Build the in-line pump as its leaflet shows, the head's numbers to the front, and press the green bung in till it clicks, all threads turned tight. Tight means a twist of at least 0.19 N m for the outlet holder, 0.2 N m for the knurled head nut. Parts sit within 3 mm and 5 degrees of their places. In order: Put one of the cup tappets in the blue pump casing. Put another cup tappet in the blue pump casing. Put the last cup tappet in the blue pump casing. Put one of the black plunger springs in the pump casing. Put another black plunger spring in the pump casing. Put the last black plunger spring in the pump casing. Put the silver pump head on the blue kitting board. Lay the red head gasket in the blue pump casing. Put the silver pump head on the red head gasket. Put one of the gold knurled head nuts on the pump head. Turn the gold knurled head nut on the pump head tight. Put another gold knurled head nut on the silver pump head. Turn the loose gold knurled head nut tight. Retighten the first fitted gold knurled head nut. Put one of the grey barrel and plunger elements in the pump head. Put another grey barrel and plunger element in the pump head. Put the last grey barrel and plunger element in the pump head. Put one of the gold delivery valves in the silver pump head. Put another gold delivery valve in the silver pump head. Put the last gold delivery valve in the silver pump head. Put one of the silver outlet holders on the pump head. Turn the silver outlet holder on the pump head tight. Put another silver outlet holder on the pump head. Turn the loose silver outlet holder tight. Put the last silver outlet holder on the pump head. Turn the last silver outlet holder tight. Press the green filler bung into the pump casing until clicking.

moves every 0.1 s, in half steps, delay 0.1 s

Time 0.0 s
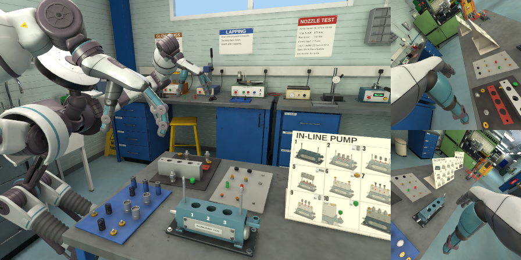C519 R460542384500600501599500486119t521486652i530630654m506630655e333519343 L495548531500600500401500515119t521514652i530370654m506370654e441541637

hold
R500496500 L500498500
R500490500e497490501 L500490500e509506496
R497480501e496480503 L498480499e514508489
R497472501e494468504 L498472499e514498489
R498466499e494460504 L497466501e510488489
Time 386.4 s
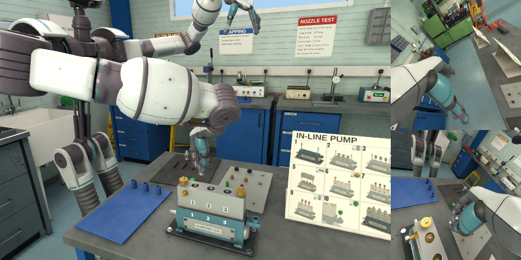C519 R504586420500600501469499595018t522538653i533576654m509577654e413502367 L553479548499600501401499511119t521514652i530370654m506370654e491487640

R555464413e531490518
R553470412e538492523
R547486421498498499500e541500525
R541498431e539506524
R527516455497500501500e530512520
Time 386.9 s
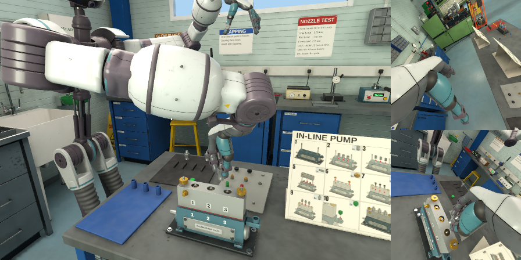C519 R517580399500600501468499595018t522538653i533576654m509577654e423502373 L553478548499600501401499511119t521514652i530370654m506370654e491486640

R513526478e519512512
R504518496
R500508500
hold
hold
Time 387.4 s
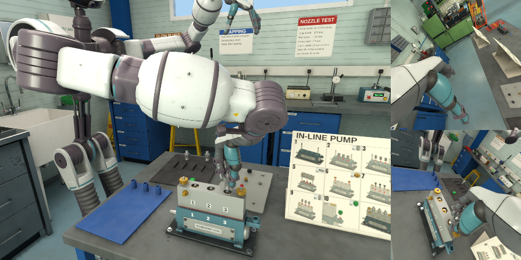C519 R519583396500600500468500595018t522538653i533576654m509577654e425504375 L553478548499600501401499511119t521514652i530370654m506370654e491486640

hold
hold
hold
hold
hold
R498508504
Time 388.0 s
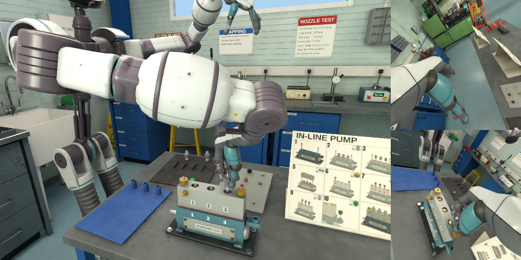C519 R519584396500600500468500595018t522538653i533576654m509577654e425504375 L553478548499600501401499511119t521514652i530370654m506370654e491486640

R499516506
R499520506
R501512503
R500506500
hold
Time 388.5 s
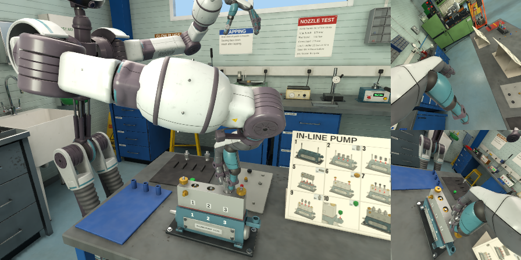C519 R519587397500600500468500595018t522538653i533576654m509577654e425506375 L554478548499600501401499511119t521514652i530370654m506370654e491486640

hold
R500502500
R500502500500506500500
R500502500500538500500e465496476
R500502500500572500500
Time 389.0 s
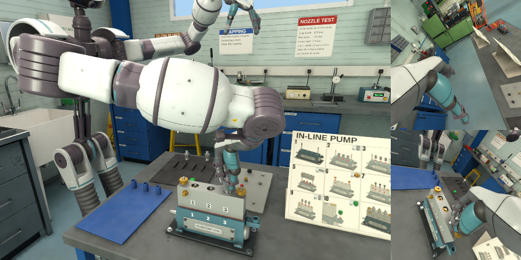C519 R519587397500600500470500595018t522538653i533576654m509577654e425506375 L554478548499600501401499511119t521514652i530370654m506370654e491486640

R499502497501590498500e411488446
R499502497501594498500
R501502498501594498500e410474457
R501504498502590496500
R501502498502580496500e438460476
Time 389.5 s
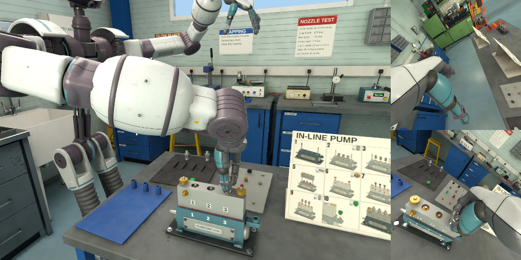C519 R519587397498600499545502589018t522538653i533576654m509577654e405501363 L553478548499600501401499511119t521514652i530370654m506370654e491486640

R502504496502568496500
R504504497499560497500
R504502497499540497500e490458497
R504502497501518498500
R504502497501504498500
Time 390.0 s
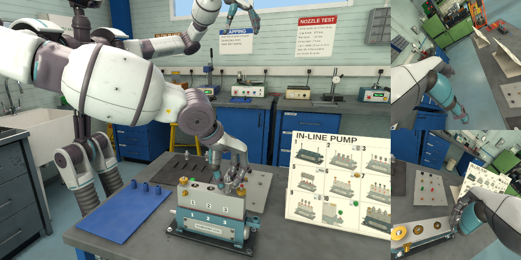C519 R519587397499600500587501549018t522538653i533576654m509576654e395489359 L553478548499600501401499511119t521514652i530370654m506370654e491487640

hold
R504504497t501514496i499494498m499494497
R504502497t500506498i500497499m500497499
Rt500499500i500501500m501500500
R504498497m500501500
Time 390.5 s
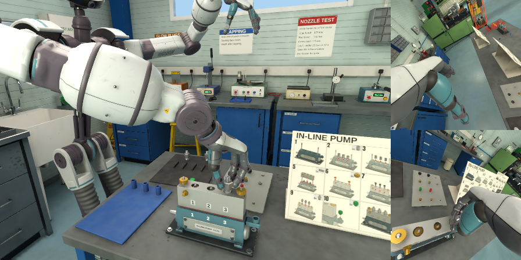C519 R519587397500600500588500548019t522537653i534576654m509576654e395489359 L553478548499600501401499511119t521514652i530370654m506370654e491486640

R502492496
R501480498t499500500i500501500m500502500
R501470498t499499500i500502500m500503500
R500476500t500495499i500506499m500506500
R499492502t500496500i500506500
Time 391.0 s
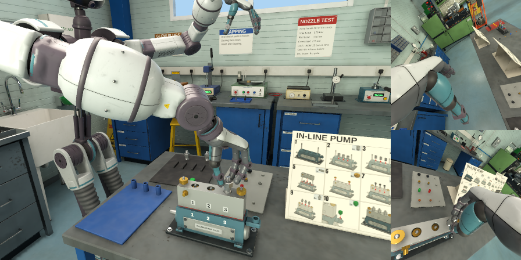C519 R519583396500600500588500548024t522535653i534579654m509580654e394488359 L553478548499600501401499511119t521514652i530370654m506370654e491486640

hold
hold
R501500498500476500500t500503500e506520501
R500500500500452500500t500506500i500496500m500496500
R498502499500442500500t500509500i500493500m500493500
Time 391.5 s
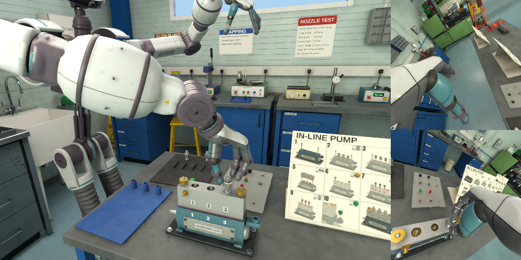C519 R519582396500600500581500558031t522533653i534584654m509583654e395492359 L553478548499600501401499511119t521514652i530370654m506370654e491486640

R499502497500432500500t499505500i500490500m500490500e540544514
R502500496501420503500t499505500i500495500m500496500
R504500500501410503500t500505500i500495500m500496500e583532535
R504504502501404503500t500502499i500499500m500499500
R502500501499400502500t501506498i499496499m500496499e604516555
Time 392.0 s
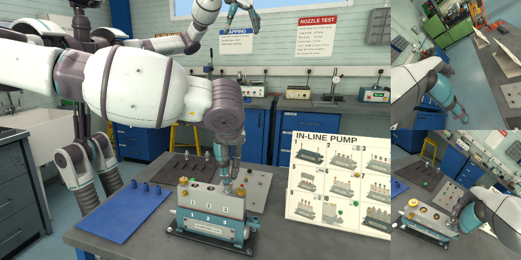C519 R519582396501600500523500597012t521542653i534574655m509574654e411502366 L553478548499600501401499511119t521514652i530370654m506370654e491487640

R502496501499400502500t500501500i500499500m500499500
R502496501498400504500t500502500i500498500m500499500e604500570
R499504502496400504500t500507498i499495499m500497499
R502506501496418503500t500499500i501500500m500500501
R502516501498456504500i500502500m500501501e541502534
